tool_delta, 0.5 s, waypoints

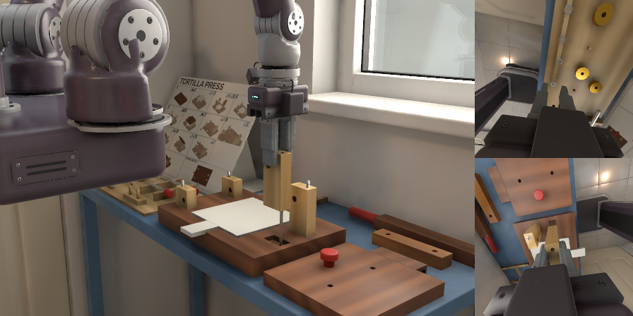R 67 217 885, 0 100 0, -81 0 -59, 24. L -326 359 1314, 0 100 -1, 80 1 60, 25. Base. Camera 409, 0 24 97, 100 1 0

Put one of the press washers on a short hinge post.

R500501558500499500476 L500500500
